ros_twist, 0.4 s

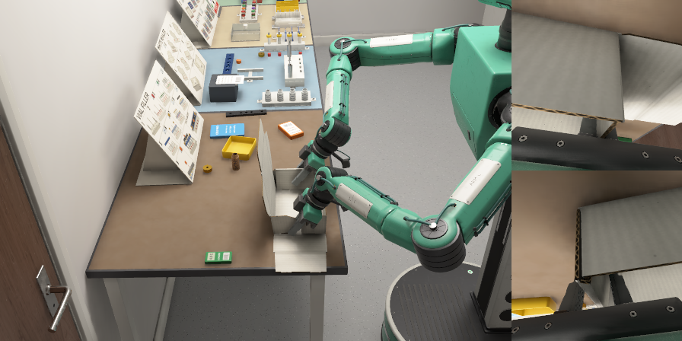R 632 -4 40, 58 -1 -81, 1 100 -1, 33. L 648 222 18, 52 -1 -86, 1 100 0, 3. Base. Camera 658 1409 1075, 6 -81 -58, -100 -4 -5

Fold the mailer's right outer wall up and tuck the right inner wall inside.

right_twist: {linear: {x: 0.001, y: 0.010, z: -0.002}, angular: {x: 0.02, y: -0.01, z: 0.01}}
right_gripper: {position: 0.000}
left_twist: {linear: {x: 0.000, y: 0.000, z: 0.000}, angular: {x: 0.00, y: 0.00, z: 0.00}}
left_gripper: {position: 0.000}
cmd_vel: {linear: {x: 0.000, y: 0.000}, angular: {z: -0.002}}
